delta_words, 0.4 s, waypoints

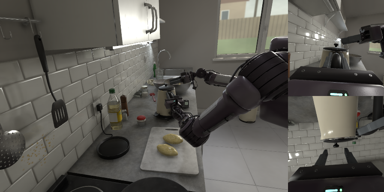R 175 316 1165, -96 25 10, -11 0 -99, 55. L 149 377 1080, -14 -32 94, 99 0 15, 24. Camera 1483, -2 33 94, 100 7 0

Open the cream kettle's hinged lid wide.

R left 39 down 14 away 5 tipaway 0 L near 1 tipaway 1 close 24
